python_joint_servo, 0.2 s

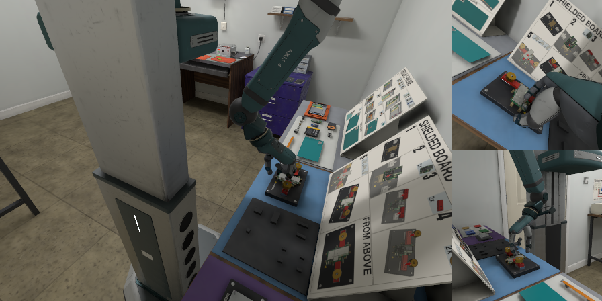R joints 80 81 128 -68 13, 137 -321 37, 14 -4 -99, -1 -100 3, 24, tips 15 20 124, 15 74 125, 6 43 74. Torso joints 909. Base. Camera -397 -388 483, 73 35 -58, 46 -89 4
arm.servo_j([1.402, 1.415, 2.228, -1.193, 0.224])
arm.gripper.move(0.024)
arm.move_thumb(0.015, 0.020, 0.124)
arm.move_index(0.015, 0.074, 0.125)
arm.move_middle(0.006, 0.043, 0.074)
torso.move(0.909)
base.move(0.000, 0.000, 0.000)

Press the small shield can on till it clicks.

arm.servo_j([1.397, 1.423, 2.208, -1.162, 0.230])
arm.gripper.move(0.025)
arm.move_thumb(0.014, 0.019, 0.124)
arm.move_index(0.015, 0.075, 0.126)
arm.move_middle(0.006, 0.043, 0.075)
